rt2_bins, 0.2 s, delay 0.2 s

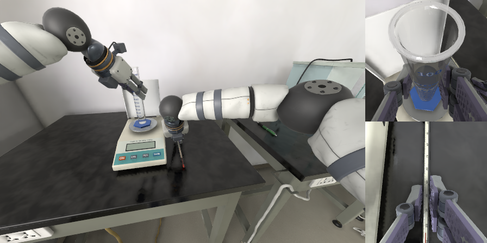R 568 -20 25, 55 -7 -83, 10 -98 15, 10. L 602 122 222, 66 -28 -69, -39 -92 0, 32. Camera 140 -8 341, 88 -7 -48, -8 -100 0

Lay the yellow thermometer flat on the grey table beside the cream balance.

0 128 128 128 128 128 128 202 128 128 128 128 128 128 193
